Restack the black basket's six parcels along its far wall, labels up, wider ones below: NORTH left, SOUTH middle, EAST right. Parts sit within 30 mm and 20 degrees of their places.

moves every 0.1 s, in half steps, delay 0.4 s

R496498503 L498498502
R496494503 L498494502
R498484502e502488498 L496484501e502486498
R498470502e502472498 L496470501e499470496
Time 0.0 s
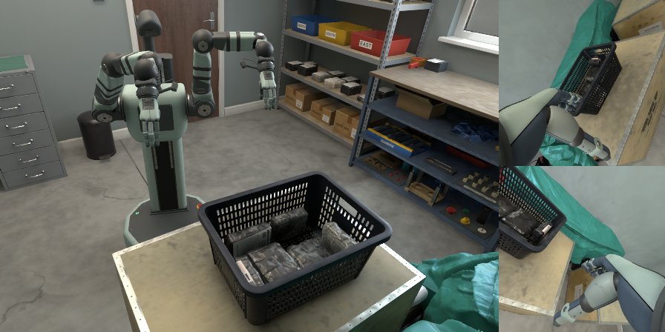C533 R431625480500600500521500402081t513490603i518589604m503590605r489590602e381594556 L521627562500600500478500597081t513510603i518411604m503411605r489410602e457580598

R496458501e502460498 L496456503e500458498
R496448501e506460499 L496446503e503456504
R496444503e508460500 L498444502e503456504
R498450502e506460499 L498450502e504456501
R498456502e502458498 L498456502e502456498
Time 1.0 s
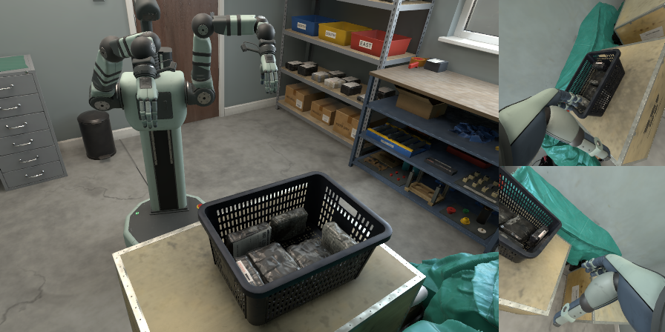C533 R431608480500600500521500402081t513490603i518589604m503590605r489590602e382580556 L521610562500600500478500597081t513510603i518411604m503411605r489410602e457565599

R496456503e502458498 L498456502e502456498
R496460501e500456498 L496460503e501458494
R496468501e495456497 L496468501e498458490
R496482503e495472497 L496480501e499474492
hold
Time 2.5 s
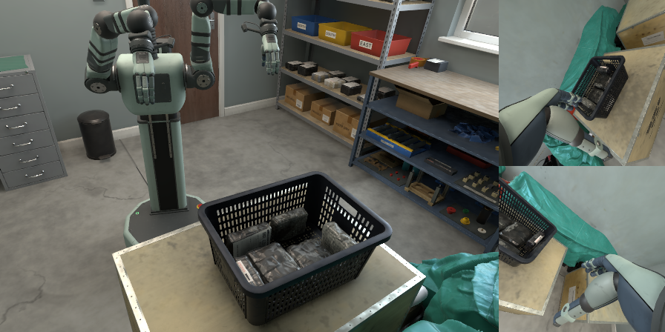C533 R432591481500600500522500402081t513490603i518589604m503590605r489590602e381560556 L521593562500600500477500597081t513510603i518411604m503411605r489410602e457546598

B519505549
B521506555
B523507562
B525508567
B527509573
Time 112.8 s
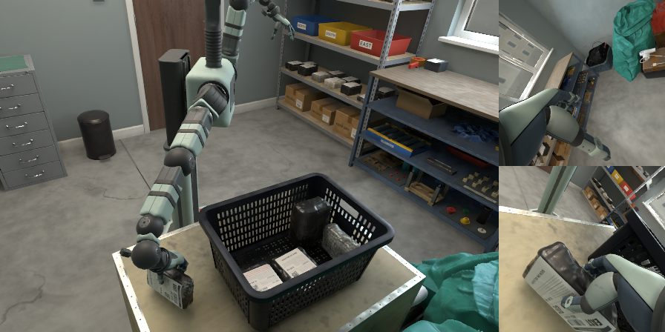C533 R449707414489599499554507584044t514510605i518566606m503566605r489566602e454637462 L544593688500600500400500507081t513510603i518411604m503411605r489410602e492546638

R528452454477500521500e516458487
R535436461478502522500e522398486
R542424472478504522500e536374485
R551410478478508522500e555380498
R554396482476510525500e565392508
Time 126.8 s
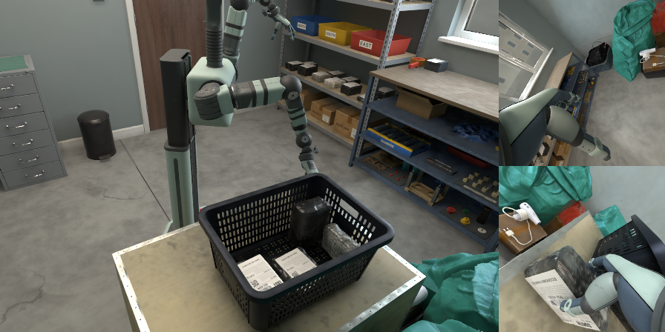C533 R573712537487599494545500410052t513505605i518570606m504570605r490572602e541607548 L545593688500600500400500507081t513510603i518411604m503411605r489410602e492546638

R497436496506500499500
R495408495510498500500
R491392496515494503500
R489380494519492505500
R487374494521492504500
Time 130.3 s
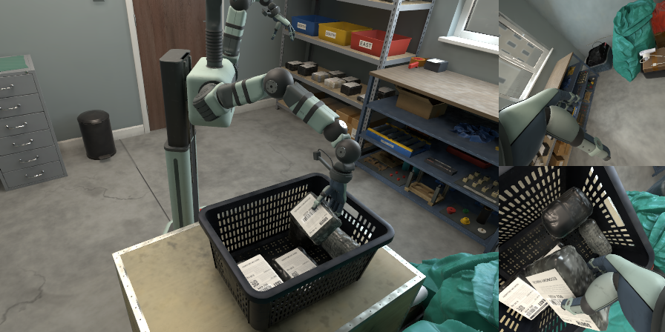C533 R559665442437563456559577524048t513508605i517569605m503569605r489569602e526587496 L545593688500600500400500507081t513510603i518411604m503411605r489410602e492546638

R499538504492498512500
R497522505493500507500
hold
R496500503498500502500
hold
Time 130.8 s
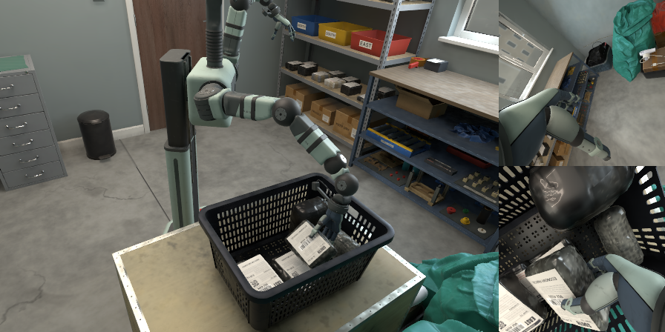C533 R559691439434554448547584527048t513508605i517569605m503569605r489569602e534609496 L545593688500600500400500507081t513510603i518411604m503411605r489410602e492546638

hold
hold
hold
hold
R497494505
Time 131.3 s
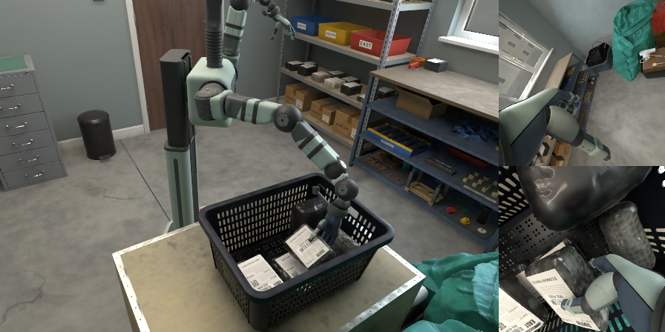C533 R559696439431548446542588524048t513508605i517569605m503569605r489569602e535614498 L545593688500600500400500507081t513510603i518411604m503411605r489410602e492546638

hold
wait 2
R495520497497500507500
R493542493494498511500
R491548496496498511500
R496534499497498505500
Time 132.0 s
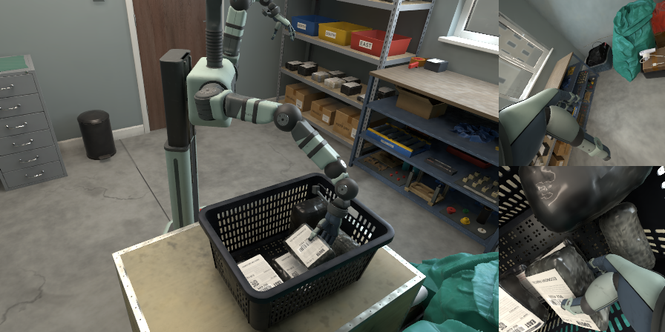C533 R559695439431548446542588524048t513508605i517569605m503569605r489569602e535613498 L545593688500600500400500507081t513510603i518411604m503411605r489410602e492546638

R496516501
R496504503
hold
hold
R496504501502500498500t500523496i499488498m500493499r501497500
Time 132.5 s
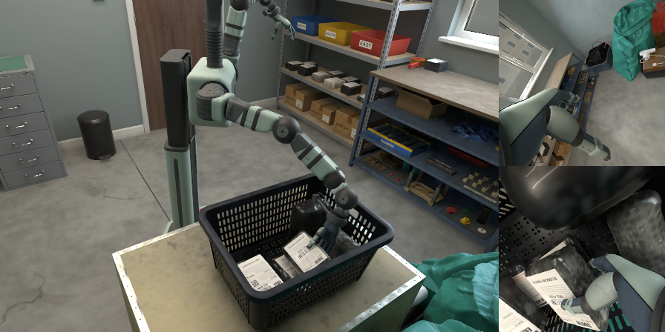C533 R558703438429542444536591522048t512508605i517568605m503569605r489569602e535626498 L545593688500600500400500507081t513510603i518411604m503411605r489410602e492546638

R494504499503500495500t500508500i500496500m500498500r500499500
R486498492508500488500t500501500i500501500m500501500r500501500
R482494489513500481500t501500500
R488492492512500477500i500501500m500501500r500501500
R498494502512500477500t501500500i500501500m500501500r500501500
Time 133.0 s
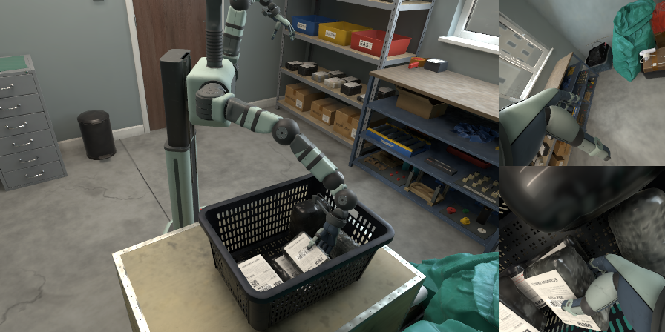C533 R558704438429541443536591521049t511507604i517568605m503568605r490569602e535627498 L545593688500600500400500507081t513510603i518411604m503411605r489410602e492546638

R512498510510502480500t500498500i500503500m500503500r500503500
R519502515511504484500t500495500i500508500m500507500r500507500
R523500516514508487500t501492500i500512500m500510500r500511500
R519496515515512491500t501491500i501514499m500511500r500512499
R510490508514514497500t501492500i500510499m500510500r500515498
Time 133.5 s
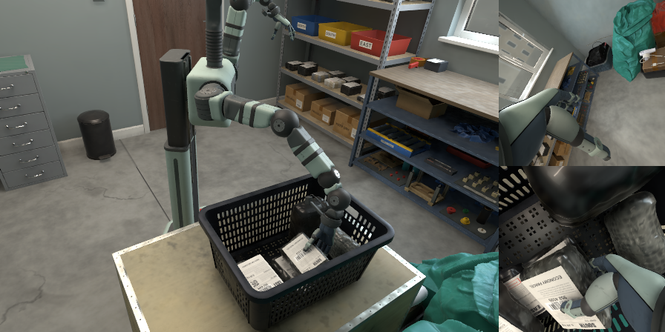C533 R556704437435554447547584528053t511505604i517570605m503570605r490571602e532615493 L545593688500600500400500507081t513510603i518411604m503411605r489410602e492546638

R496488503511514502500t501493499i500506499m500510499r500509500
R483490495m500506500r500503501
R474494491502504500500m500502500
R471496487
R473498487
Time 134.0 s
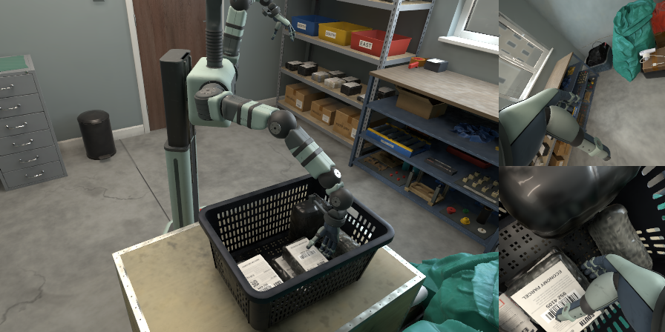C533 R561705440438567460558574533080t512493604i518587604m503585605r489587601e530616489 L545593688500600500400500507081t513510603i518411604m503411605r489410602e492546638

R478498490
R485498495
R491498498
Rm500499500
Rm500498500
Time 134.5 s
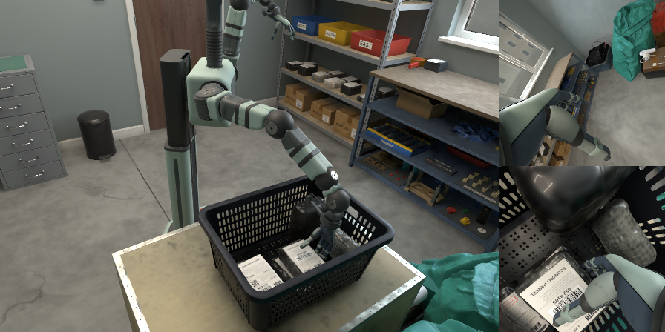C533 R556703438436568464559573533081t513489603i518589604m503591605r489590602e527614486 L545593688500600500400500507081t513510603i518411604m503411605r489410602e492546638

hold
R500492502t500501500m500499500r500498500
R507466507t500503501i500497501m501500500r500496500
R514436510500502500500t500507502m500498501
R512422510498510498500t500511503i500494502m500495501
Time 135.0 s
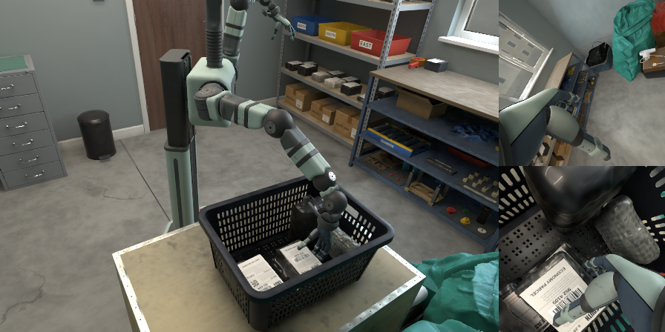C533 R554704437436568464559573533081t513489603i518589604m503590605r489590602e527613485 L545593688500600500400500507081t513510603i518411604m503411605r489410602e492546638

R505426507495522495500t499500500i500499500m500497500
R501440504490536492500t500497499
R496458501488550490500e484472493
R496478501485560486500i500501500e483484487
R496488501483566485500t500499500
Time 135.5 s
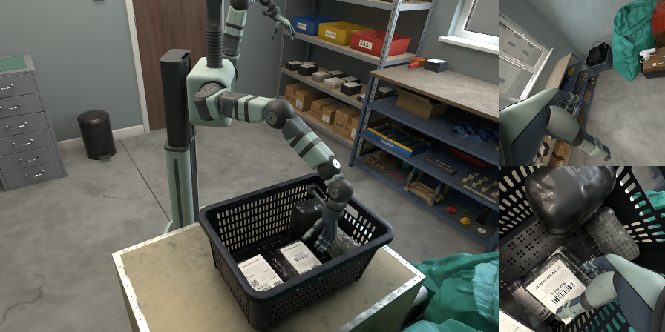C533 R556693438435568466561573531078t513496605i517586605m503587606r490586602e527606487 L545593688500600500400500507081t513510603i518411604m503411605r489410602e492546638

R494494503483568485500
R494492503483570485500
R493494505483570483500
R493494505483570483500
R493492503483570483500
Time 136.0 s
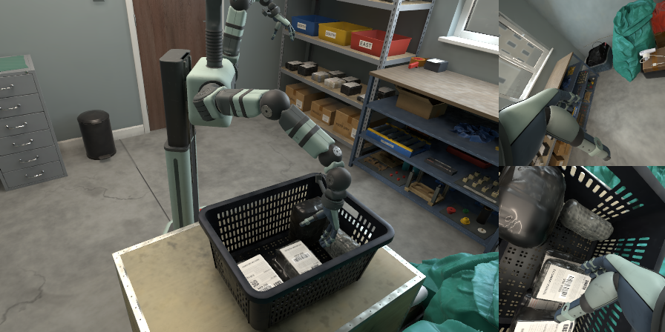C533 R556684440432572488573568492081t513493604i518587605m504586605r490586602e523598485 L545593688500600500400500507081t513510603i518411604m503411605r489410602e492546638

R494492503483568485500
R499496504485568485500
R505498505486570482500
R511498506488570482500
R518500507490570481500
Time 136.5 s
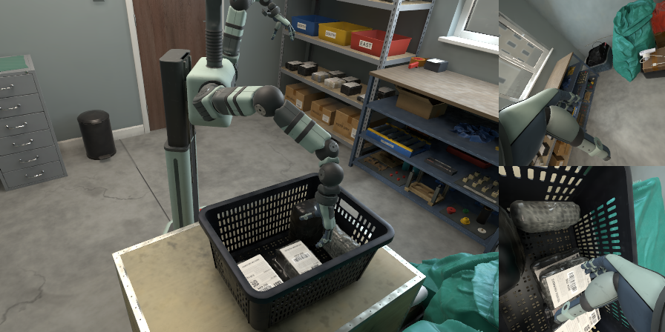C533 R556683441447583518557550435081t513493604i518586605m504586605r490586602e517594481 L545593688500600500400500507081t513510603i518411604m503411605r489410602e492546638

R522502508490570481500
R524502508492570481500
R526502509492570479500
R526502509492572479500
R524504510492572479500
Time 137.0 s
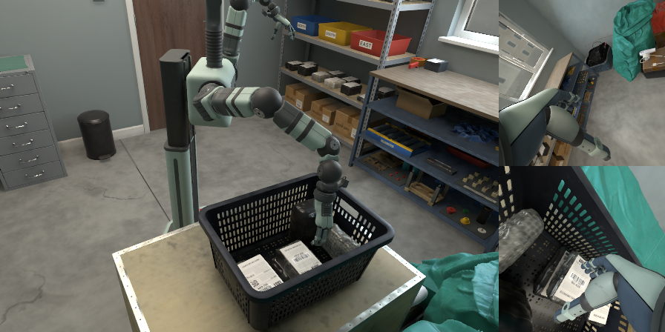C533 R560684443477592533512537408081t513493604i518586605m504586605r490586602e516594480 L545593688500600500400500507081t513510603i518411604m503411605r489410602e492546638

R527504513492570481500
R536504518490570481500
R545506524491570483500
R553512531492566487500
R556518536492560491500
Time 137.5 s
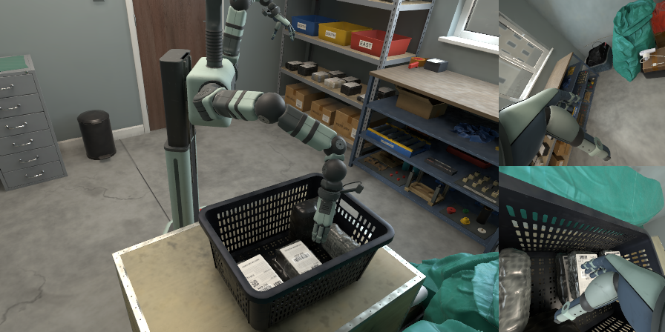C533 R568685445515595529460533415081t513493604i518586605m504586605r490586602e519599481 L545593688500600500400500507081t513510603i518411604m503411605r489410602e492546638

R549524534495544493500
R535528526497528494500
R517524513497514496500
R505518505
R498508500
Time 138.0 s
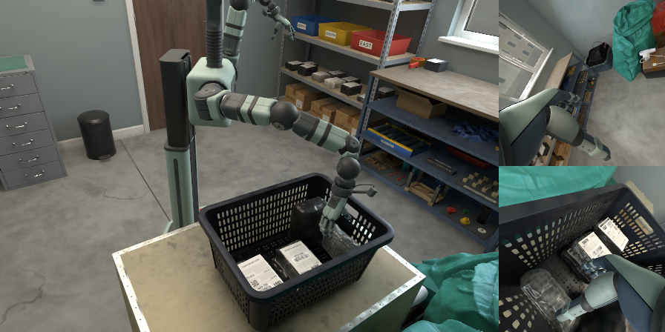C533 R580688450535593508424533444081t513493604i518586605m504586605r490586602e531610492 L545593688500600500400500507081t513510603i518411604m503411605r489410602e492546638

hold
R496498501500500500500
hold
hold
R499514504
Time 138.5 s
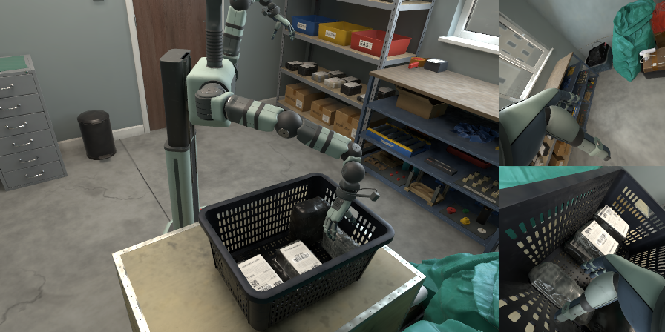C533 R586693453538593501418534454081t513493604i518586605m504586605r490586602e537621501 L545593688500600500400500507081t513510603i518411604m503411605r489410602e492546638

R501530506
R499536506
R499534504
R498532502502502498500
R496530503
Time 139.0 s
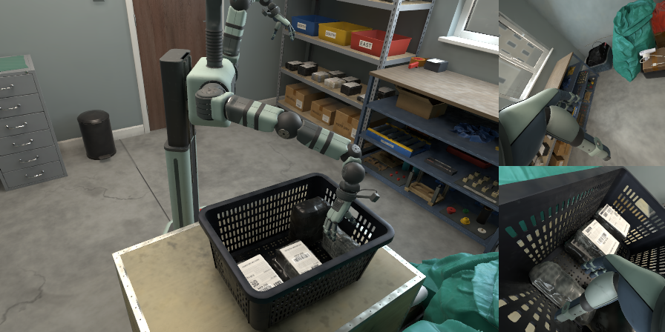C533 R586695453538593501418534454081t513493604i518586605m504586605r490586602e537622502 L545593688500600500400500507081t513510603i518411604m503411605r489410602e492546638

R494530501
R496530501
R496530503
R496528503
R498518500
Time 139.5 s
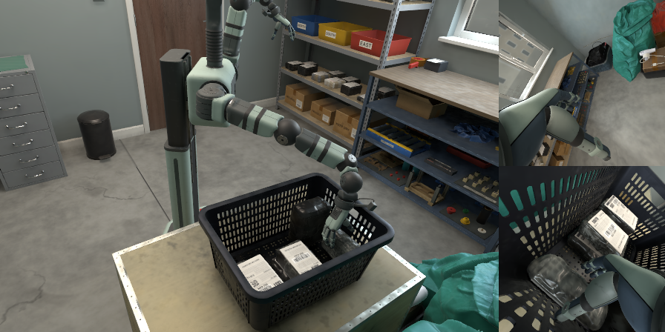C533 R586704454538592502418535455081t513493604i518586605m504586605r490586602e537630503 L545593688500600500400500507081t513510603i518411604m503411605r489410602e492546638

R496510503
R497506505500498502500
hold
hold
Rt499502500i500498500m500498500r500499500
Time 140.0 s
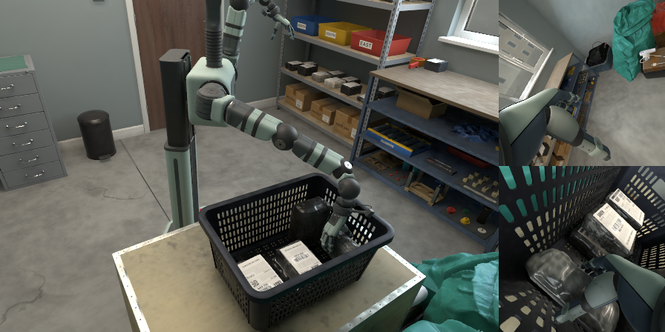C533 R586710453539592501418535455081t513492604i518586605m504586605r490586602e536635503 L544593688500600500400500507081t513510603i518411604m503411605r489410602e492546638

Ri500495500m500495500r500496500
Ri500495500m500495500r500496500
Ri500495500m500495500r500496500
Ri500495500m500495500r500496500
Ri500495500m500495500r500496500
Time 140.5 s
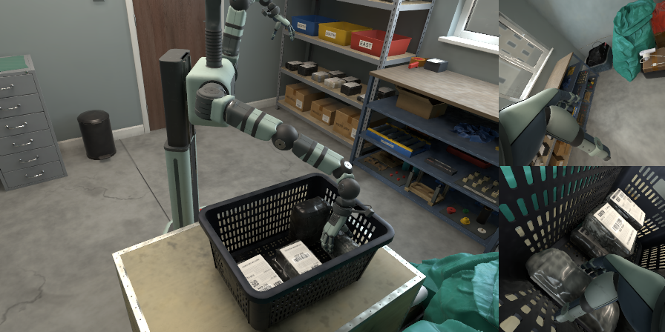C533 R586710454539592502418536455080t513492604i517584605m504585605r490586602e536635503 L545593688500600500400500507081t513510603i518411604m503411605r489410602e492546638

Ri500495500m500495500r500496500
R496502503i500495500m500495500r500496500
Ri500495500m499500500r500496500
Rt499514502i500495500m500498500r500494500
Rt500526502i500490500m500495500r500495500
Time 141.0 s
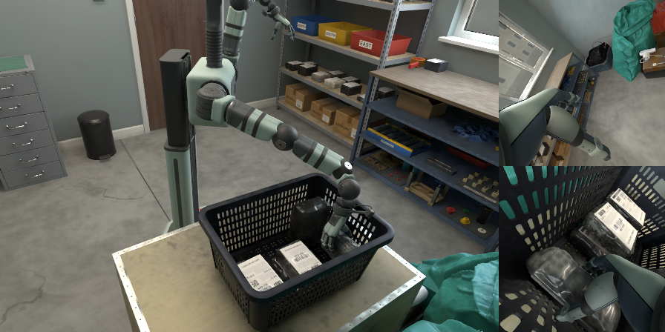C533 R586710454539592502418535455071t514493604i517577605m504577605r490579602e536635504 L545593688500600500400500507081t513510603i518411604m503411605r489410602e492546638

Rt501536500i500485499m500491499
R496496503t501533500i500484499
R494470501t500531500m500490499r500495500
R494436499t500529500i499482499
R496402499m500489499r500494500
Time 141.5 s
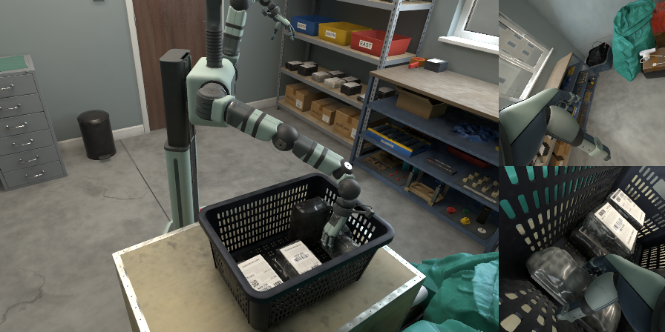C533 R586710454538592501418535454066t514496604i518574605m503576605r490575602e536635504 L545593688500600500400500507081t513510603i518411604m503411605r489410602e492546638

R494384499t500524498i499480498m501488498r500494500
R494372499500500498500
R493368497500498498500e488392488
R492368491499494496500
R489370486499490492500t499525498r501494499e471398489
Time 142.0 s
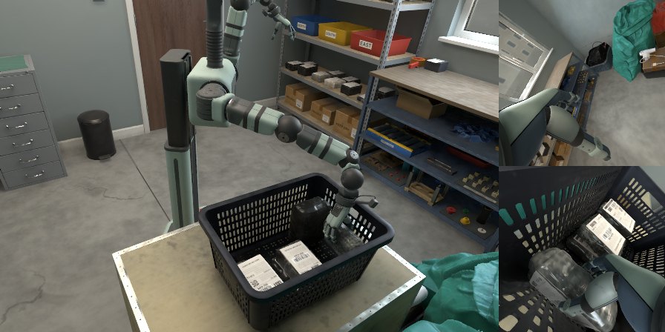C533 R586700454538592502418535454058t514504605i517574605m503575605r489575602e537626502 L545593688500600500400500507081t513510603i518411604m503411605r489410602e492546638

R493372483500484488500e468410490
R492372481500482488500e464420494
R492372479500480488500
R492374481497480486500
R494384491497480486500
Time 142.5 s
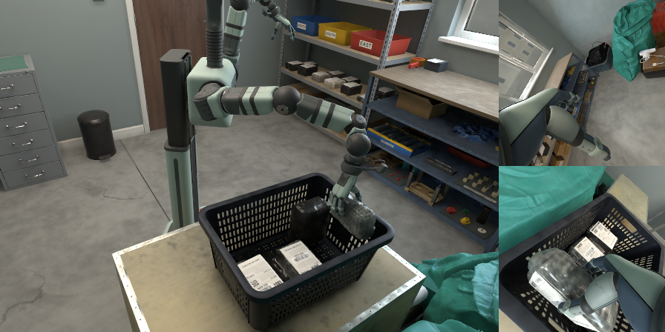C533 R585665451542591504422538450058t514502605i517573605m503573605r489573602e533599499 L545593688500600500400500507081t513510603i518411604m503411605r489410602e492546638

R491402506500480488500
R488430533498478490500
R484460558496476491500
R484490586497474493500
R481510605497472493500m500490499r500493500
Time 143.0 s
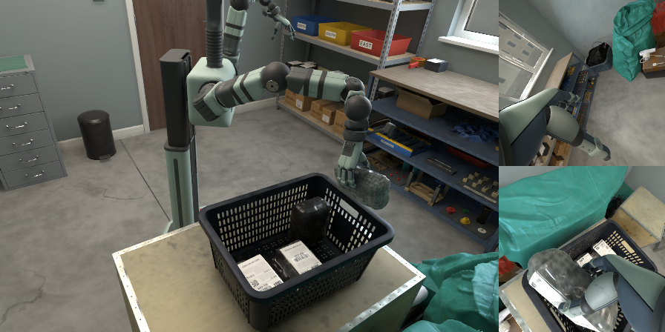C533 R585634447551586512437546437058t514502605i517572605m504573605r490573602e523581498 L545593688500600500400500507081t513510603i518411604m503411605r489410602e492546638

R482522619495472495500
R482526623495472495500
R482530623495472495500 L498500502
R480530622495472495500
R480530622495472497500e500498502
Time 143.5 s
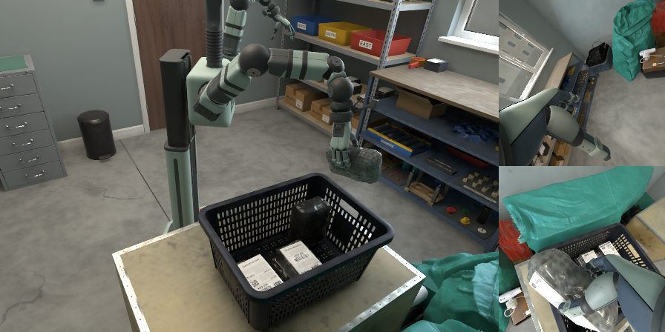C533 R581629467553582521457548423058t513502605i517572605m503573605r489573602e506568493 L545593688500600500400500507081t513510603i518411604m503411605r489410602e492546638

R480528622497470496500
R480528622497472496500
R480528622495472495500
R482528621495472495500
R482528619497472494500
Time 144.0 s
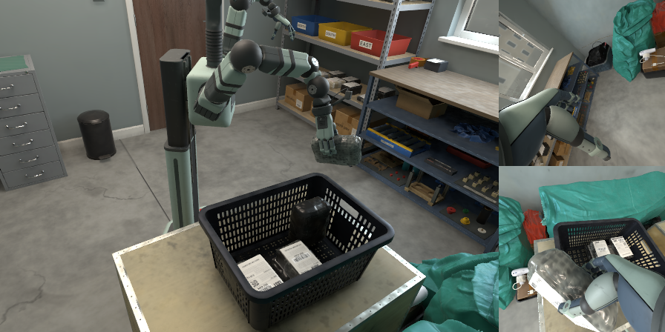C533 R577637499550581530479545413058t513502605i517572605m503573605r489573602e500565491 L545593688500600500400500507081t513510603i518411604m503411605r489410602e492546638

R482530619497472496500
R481532615495470497500
R485540594492472500500
R493550569490472502500t498526498
R502566530487474507500
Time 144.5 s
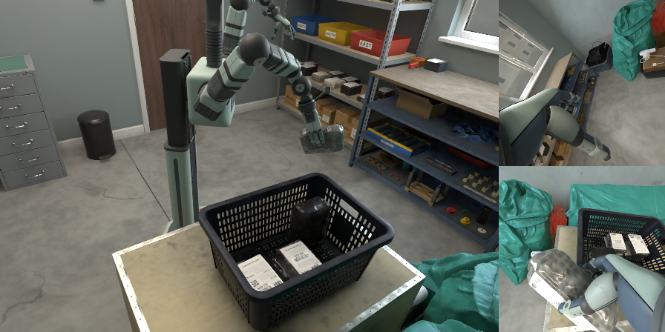C533 R573644527546581538502542409058t513502605i517572605m503573605r489573602e506562501 L545593688500600500400500507081t513510603i518411604m503411605r489410602e492546638

R510580498484474511500
R516594466480474514500
R519600452479476516500
R518604444477476517500
R519604448477478517500
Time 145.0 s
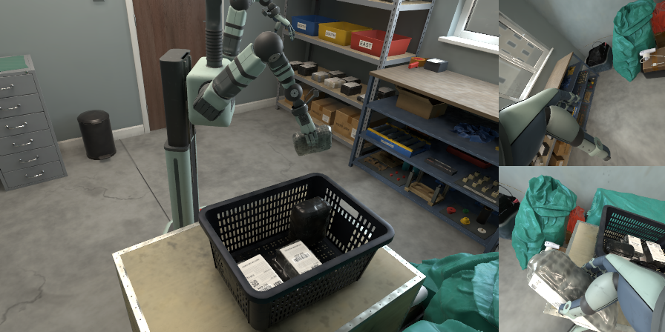C533 R571659549533585540526533409058t512502605i517572605m503573605r489573602e517564517 L545593689500600500400500507081t513510603i518411604m503411605r489410602e492546638

R516600454480480514500
R512592465486484511500t501526499
R504576479491490506500
R500558490
R497536496
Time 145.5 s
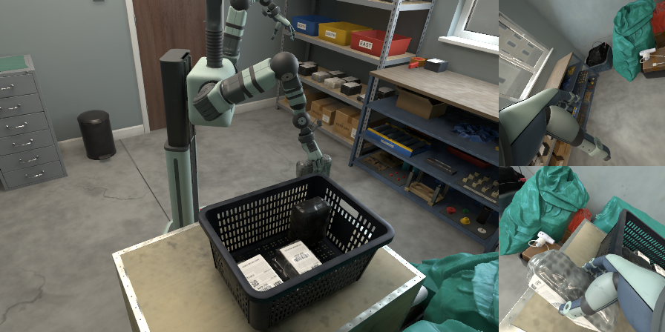C533 R575684538514595529540521411058t512501605i517572605m503573605r489573602e531579520 L545593688500600500400500507081t513510603i518411604m503411605r489410602e492546638

R498520498
R498508500
hold
hold
R498496498
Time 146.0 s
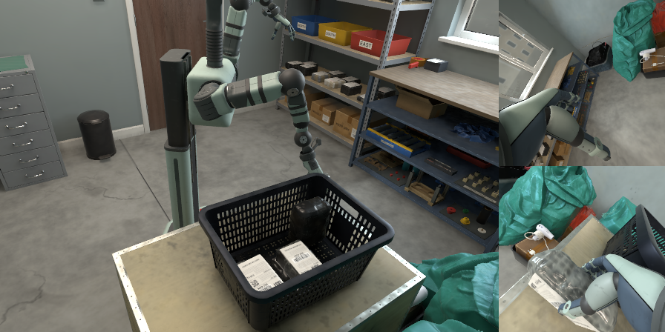C533 R577703532507597522546517413058t513501605i517572605m503573605r489573602e538593523 L545593688500600500400500507081t513510603i518411604m503411605r489410602e492546638

hold
hold
R497496496
hold
R499498496
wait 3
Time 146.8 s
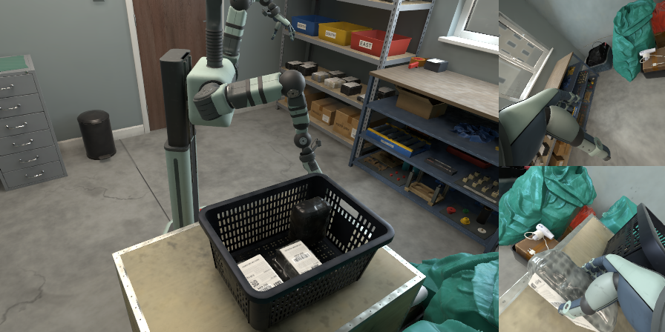C533 R577704532507597522546517413058t513501605i517572605m503573605r489573602e539594524 L545593688500600500400500507081t513510603i518411604m503411605r489410602e492546638

R496510499502500498500
R496526499503500495500
R495530497503500495500
R497524496504500497500
R498512498
hold
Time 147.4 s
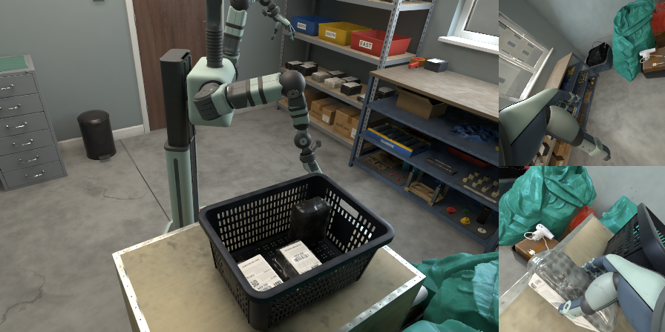C533 R577705532507597522546517413058t513501605i517572605m503573605r489573602e539595523 L545593688500600500400500507081t513510603i518411604m503411605r489410602e492546638

hold
hold
R498504500t501520500i500487499m501494499r500496500
Rt500507501i500496500m500498500r500499500
Rt499500500i500501500m500501500r500501500
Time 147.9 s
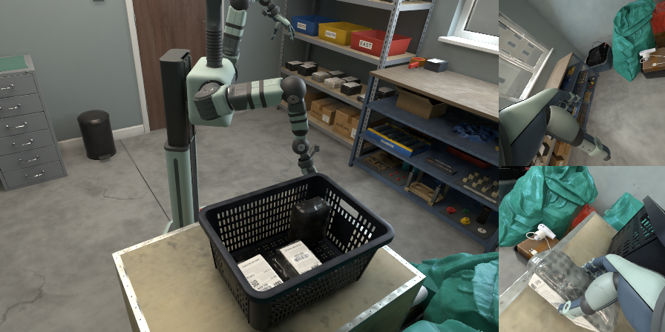C533 R577710532509597524546517413058t513501605i517571605m503572605r489572602e540599523 L544593688500600500400500507081t513510603i518411604m503411605r489410602e492546638

Rt499500500
Rt499500500i500501500m500501500r500501500
Ri500501500m500501500r500501500
Rt500499500i500503500m500503500r500503500
Rt500495500i500509500m500509500r500509500
Rt500491498i500513500m500512500r500512500
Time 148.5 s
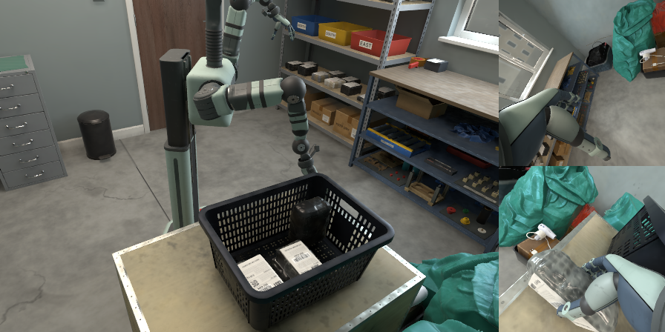C533 R577710532509597524546517413062t513498604i517573605m503574605r489573602e540600523 L545593689500600500400500507081t513510603i518411604m503411605r489410602e492546638

Rt500488496m500512500r500512500
Rt500492497i501507499
Rt500498499
R498492498t500503501
R498464498t500504502
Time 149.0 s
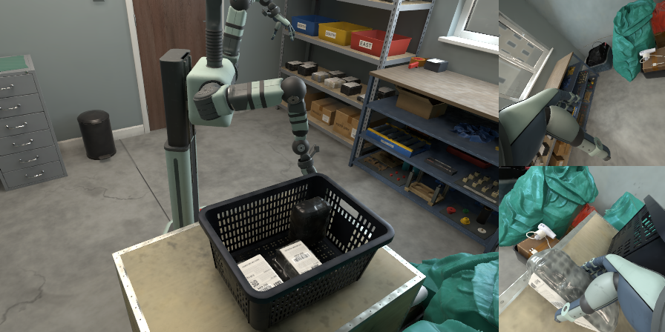C533 R576711532509597524546518413078t513492604i517582606m503582606r489582602e540600523 L545593688500600500400500507081t513510603i518411604m503411605r489410602e492546638

R498430498
R500406500500490500500t500502501
R502398498498478502500
R504390497497464507500
R506382497496452511500
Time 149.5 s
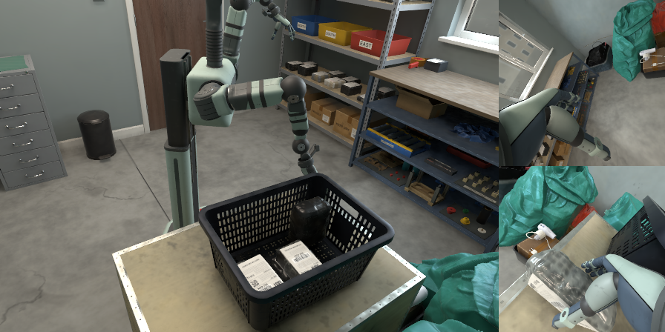C533 R576710532509597524546518413081t513487602i518588605m503589605r489589602e540597522 L545593688500600500400500507081t513510603i518411604m503411605r489410602e492546638

R506376499496440511500
R508372499496432513500
R507370497494428513500e426444461
R507374495494428513500
R507388480496430509500
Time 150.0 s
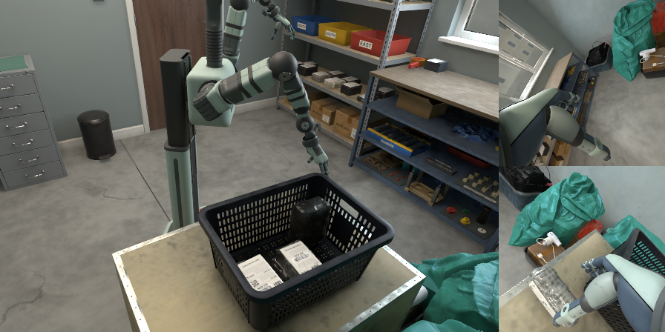C533 R577681532499597524565519426081t513489603i518588605m503589605r489589602e528576516 L545593688500600500400500507081t513510603i518411604m503411605r489410602e492546638

R506406458495432505500
R503432430496436499500
R501452406497438493500
R501468384498440488500
R501478374497442486500
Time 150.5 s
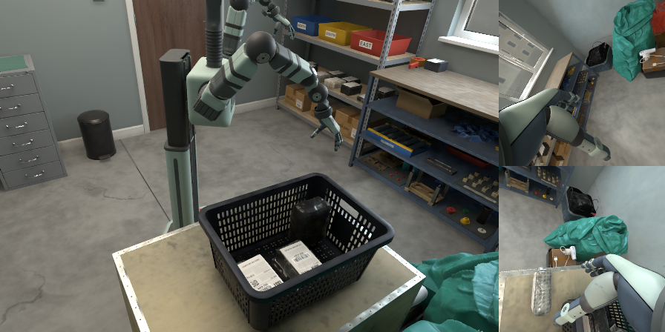C533 R579650530478597513594525476081t513490603i518588605m503589605r489589602e509561507 L545593688500600500400500507081t513510603i518411604m503411605r489410602e492546638

R500484370497444486500
R498486372497444486500
R498498380497450486500
R496518393498456488500
R493548410496466491500
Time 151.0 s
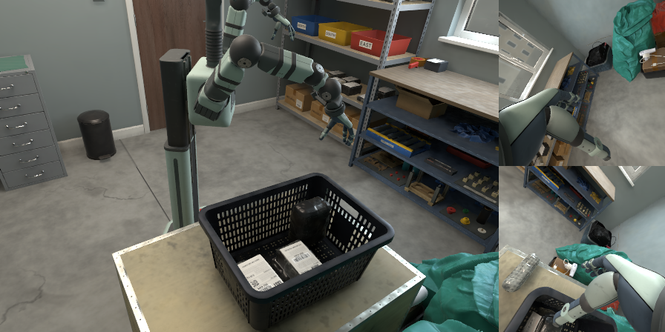C533 R580638508480598500595519524081t513490603i518588605m503589605r489589602e499563493 L545593688500600500400500507081t513510603i518411604m503411605r489410602e492546638

R492574426497474493500
R491598443495484495500
R489612451495488497500
R488620456496492499500
R488620457496492499500
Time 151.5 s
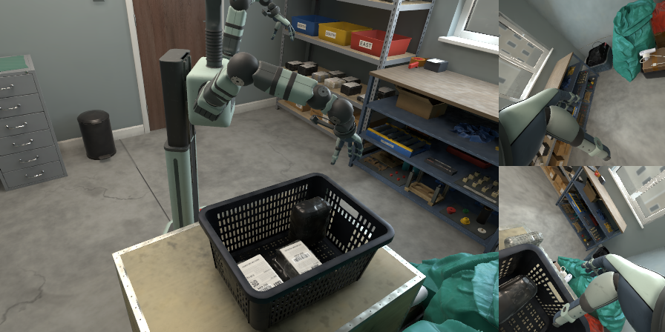C533 R580641475495600492576509564081t513490603i518588605m503589605r489589602e499573482 L545593688500600500400500507081t513510603i518411604m503411605r489410602e492546638

R490620457495492497500
R490618459497492496500
R489616463497494496500
R491608471498494498500
R493588483498496498500
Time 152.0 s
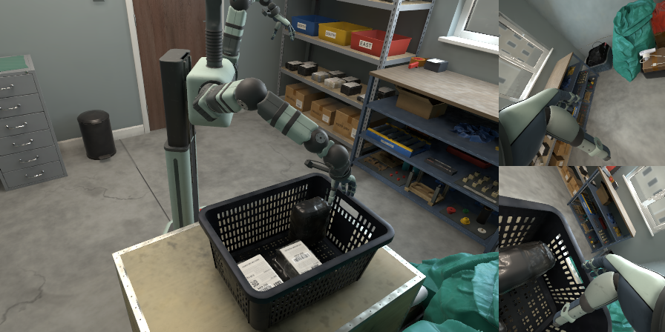C533 R578670462498599488568510572081t513490603i518588605m503589605r489589602e505588475 L545593688500600500400500507081t513510603i518411604m503411605r489410602e492546638

R495568493
R498544500
R498526502
hold
R498500502
